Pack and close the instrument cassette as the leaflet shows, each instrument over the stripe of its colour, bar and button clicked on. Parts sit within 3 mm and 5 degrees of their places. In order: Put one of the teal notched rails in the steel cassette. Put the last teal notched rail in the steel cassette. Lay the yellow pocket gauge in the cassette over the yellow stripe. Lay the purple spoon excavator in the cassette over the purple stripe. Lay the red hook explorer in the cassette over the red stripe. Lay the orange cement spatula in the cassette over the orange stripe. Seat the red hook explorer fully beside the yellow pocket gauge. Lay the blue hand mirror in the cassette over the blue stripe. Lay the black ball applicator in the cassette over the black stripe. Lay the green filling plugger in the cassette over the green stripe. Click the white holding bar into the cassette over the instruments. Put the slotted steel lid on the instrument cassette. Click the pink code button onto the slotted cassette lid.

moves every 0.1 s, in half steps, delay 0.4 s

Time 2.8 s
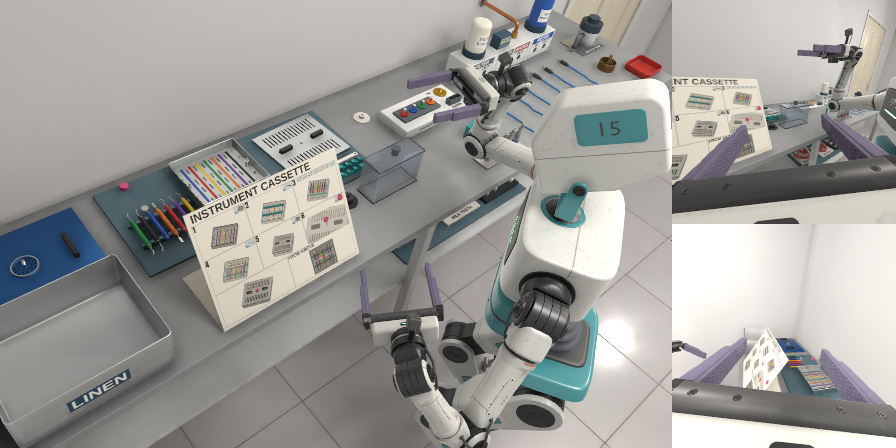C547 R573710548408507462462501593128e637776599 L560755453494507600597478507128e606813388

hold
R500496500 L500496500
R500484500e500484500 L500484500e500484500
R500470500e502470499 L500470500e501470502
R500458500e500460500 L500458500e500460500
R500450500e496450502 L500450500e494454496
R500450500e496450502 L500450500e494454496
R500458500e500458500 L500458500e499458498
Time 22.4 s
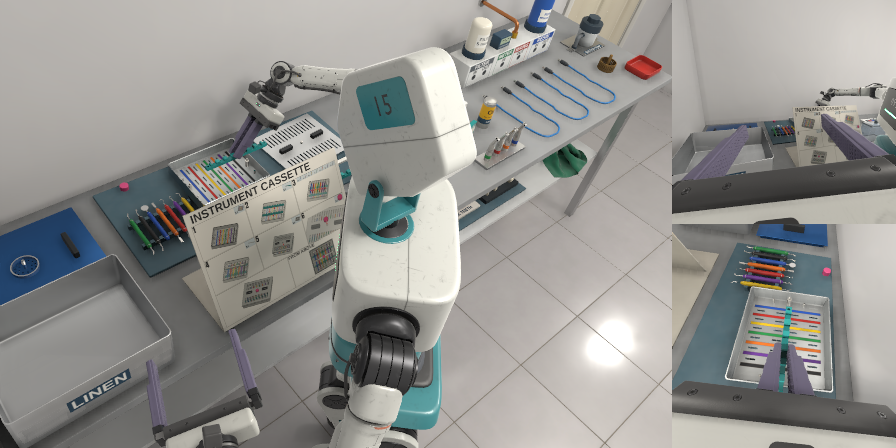C547 R455791573454579460435501576011e554722573 L466725379465507593591478536128e529783330

R497502500
R500500500
hold
R502502501
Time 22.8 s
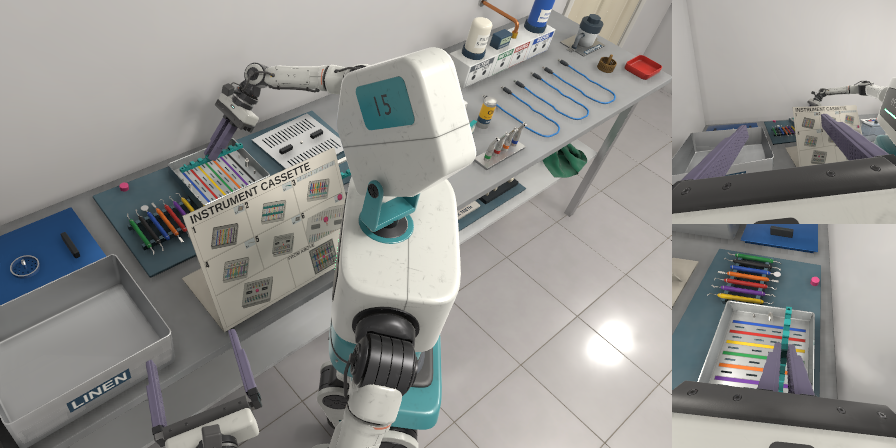C547 R440793572454579460435501576011e539719571 L466725379465507593591478536128e529783330

R502514501
R500526500
R499528502
R499520502
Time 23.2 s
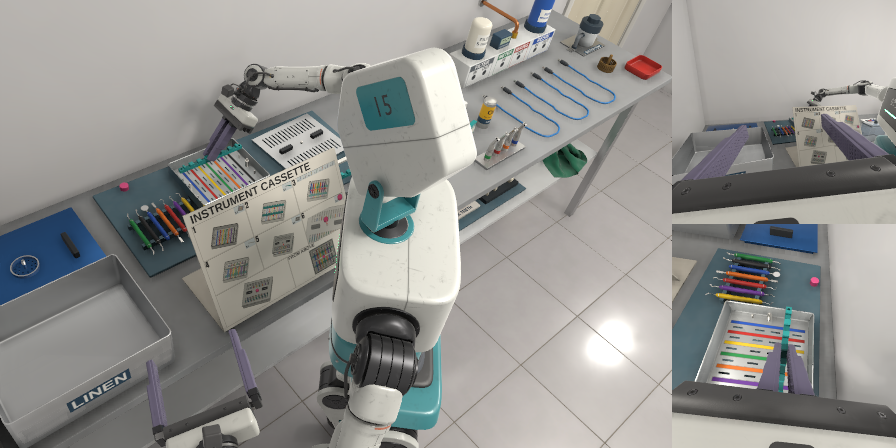C547 R440793572453579460435500576011e538719571 L466725379465507593591478536128e529783330

R500510500
hold
hold
R502500501
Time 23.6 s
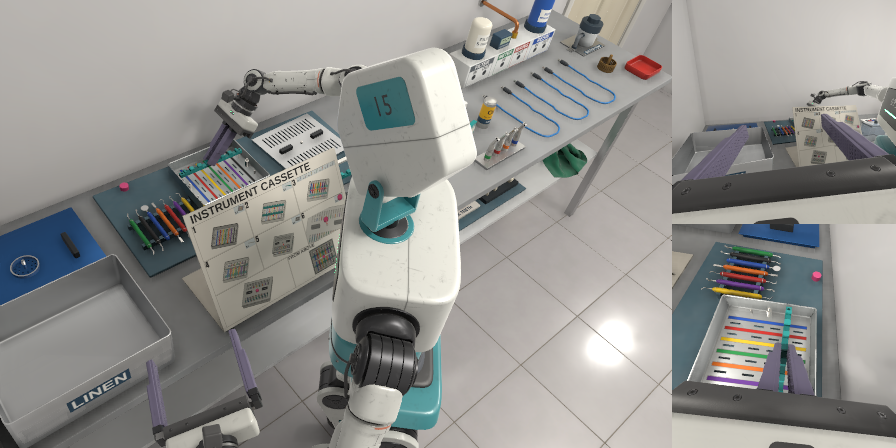C547 R440798572454579460435500576011e537720571 L466725379465507593591478536128e529783330

hold
R500500500
R497502500
R497506500
R500508500
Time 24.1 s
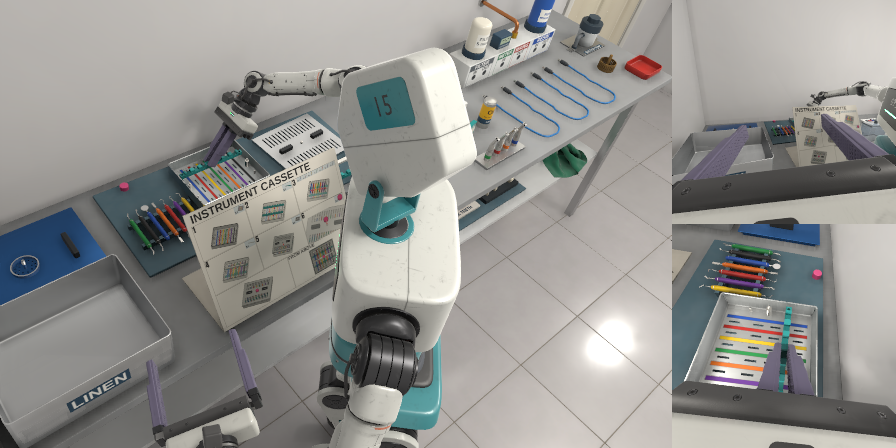C547 R440799572453579460435500576011e536721571 L466725379465507593591478536128e529783330

R500510500
R500516500
R500520500500500500500
R500524500
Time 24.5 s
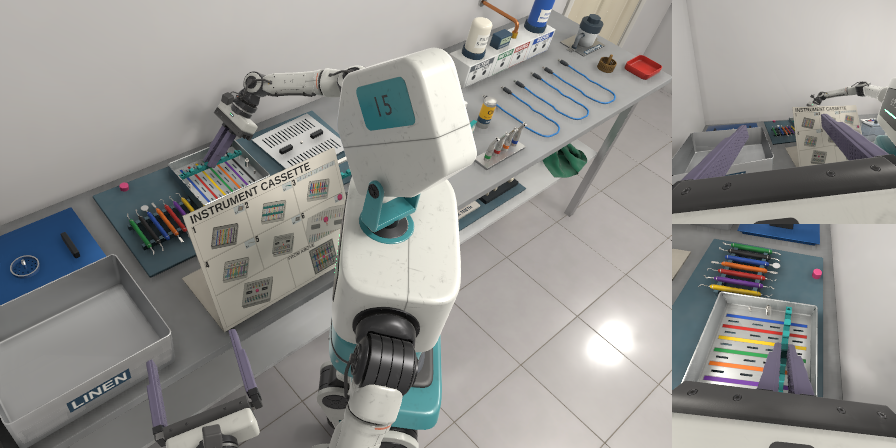C547 R440800572453579460435500576011e536721571 L466725379465507593591478536128e529783330

R502526501
hold
hold
R500518500
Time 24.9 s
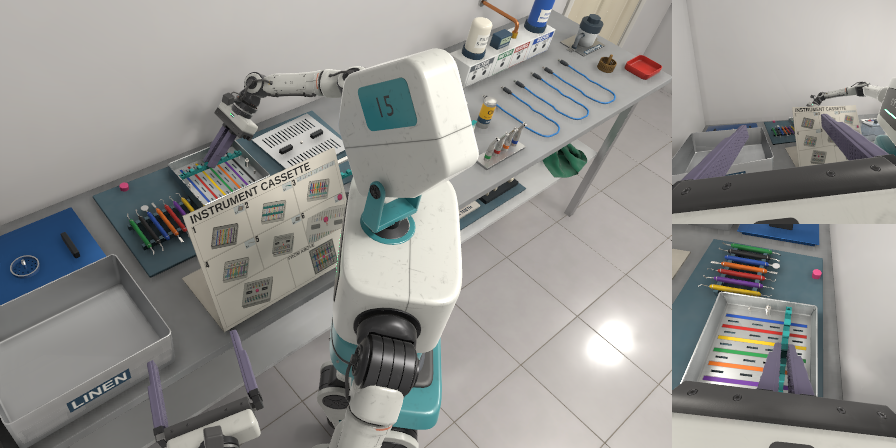C547 R440800572453578460435500576011e535721570 L466725379465507593591478535128e529783330

R500510500
R500498500
R501484498
R501472498
R500470500
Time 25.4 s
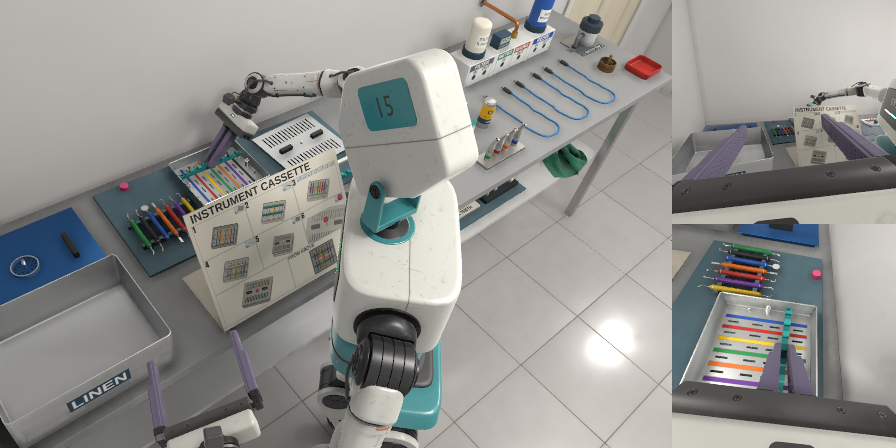C547 R440800572452578460435500576011e536722571 L466725379465507593591478536128e529783330

R500476500
R500486500
R500492500
hold
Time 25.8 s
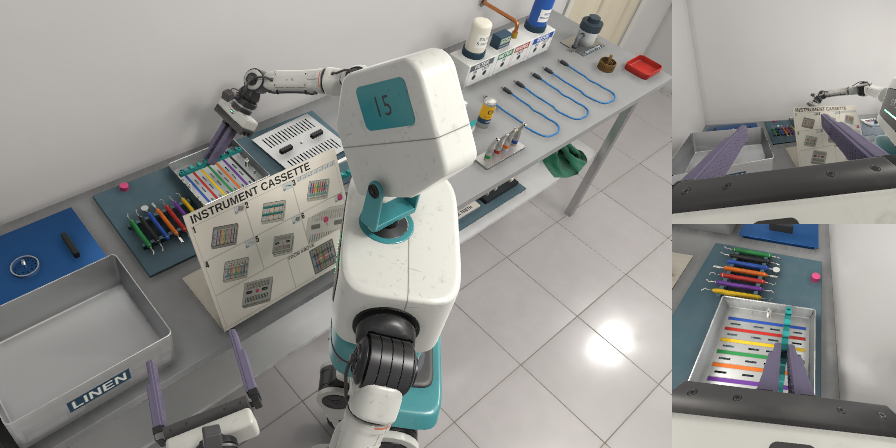C547 R440797572453579460435500576011e537720571 L466725379465507593591478536128e529783330

hold
hold
R500514500499500502500
R500528500
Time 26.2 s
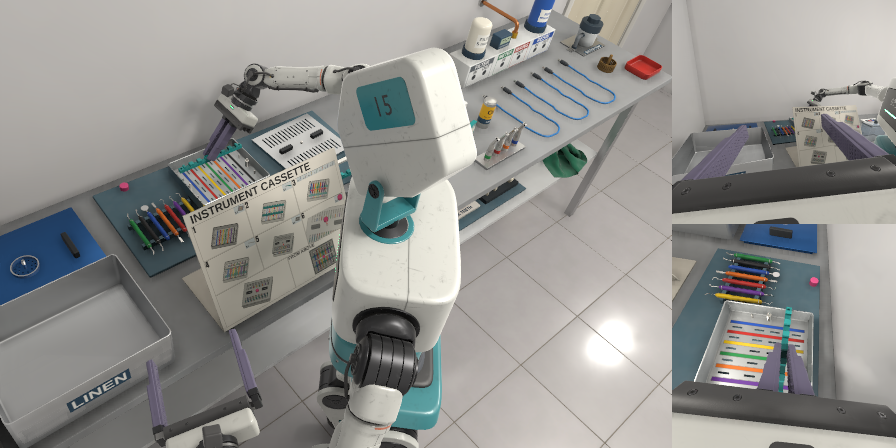C547 R440793572453579460435500576011e538720571 L466725379465507593591478536128e529783330

R500528500
R500520500
R500510500
hold
R500500500
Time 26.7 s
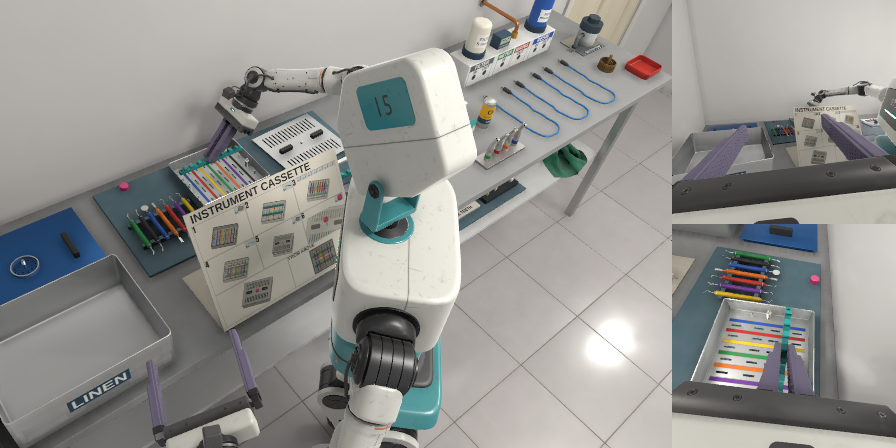C547 R440795572453578460435500576011e538721571 L466725379465507593591478536128e529783330

hold
hold
R502502501500498500500
hold
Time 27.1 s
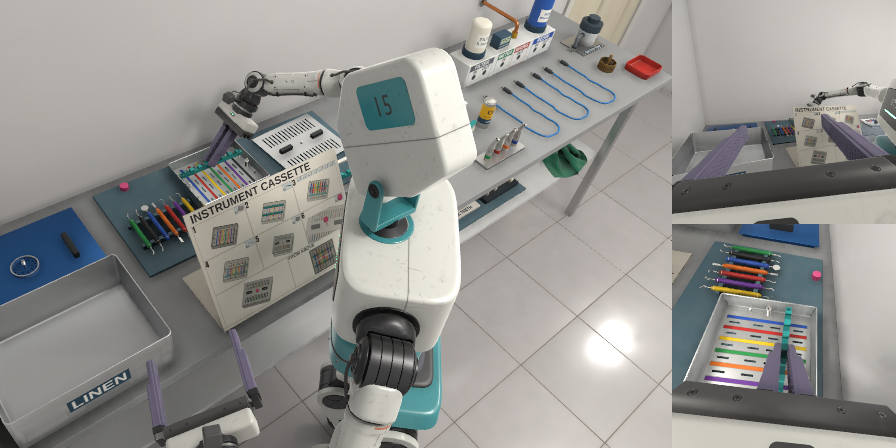C547 R440799572453578460435500576011e537721571 L466725379465507593591478536128e529783330

R501504498
R501508498
R500512500
R500514500
R500514500
R500510500
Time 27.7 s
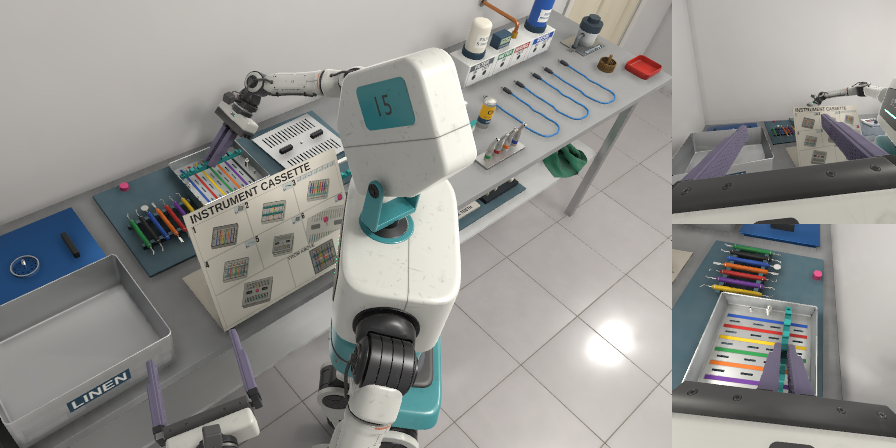C547 R440800572453578459434500575011e537722571 L466725379465507593591478536128e529783330

R500506500
hold
hold
R500500500500500500510
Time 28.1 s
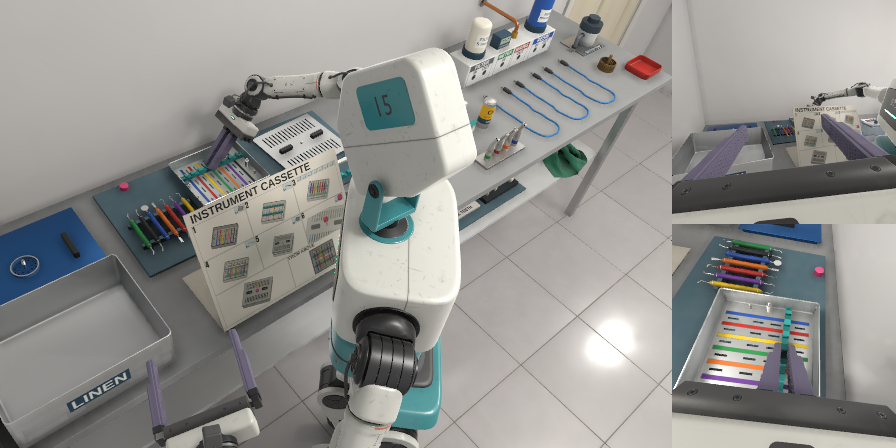C547 R440803572453578459434500576011e536722571 L466725379465507593591478536128e529783330

R500500500500500500508
hold
hold
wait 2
R500486500
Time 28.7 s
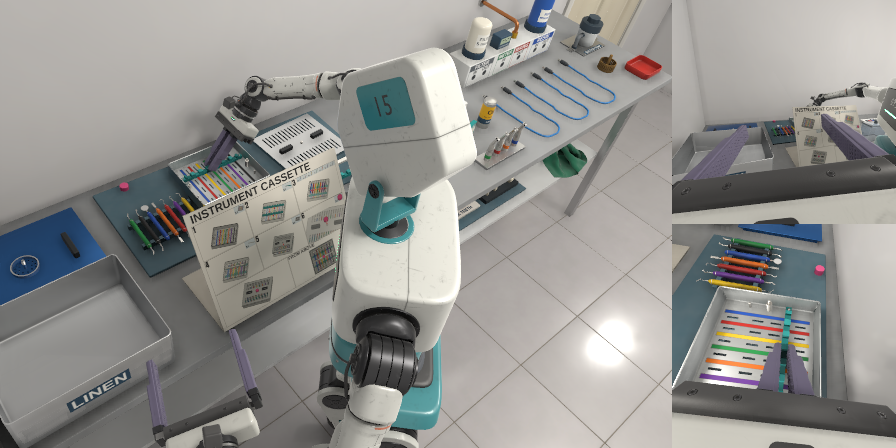C547 R440803572453578459434500576011e535723570 L466725379465507593591478536128e529783330

R500458500
R517444501501500498500
R548452504504500495500
R576470506506500492507
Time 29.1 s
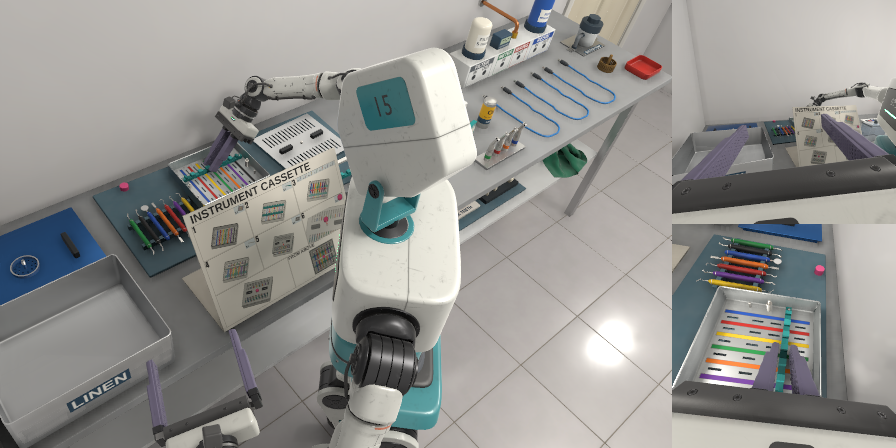C547 R440803572453578459434500576019e536723570 L466725379465507593591478536128e529783330

R594488509509500489500
R601498509509500489500
R602502508509500489500
R602502508510500487500e583536488
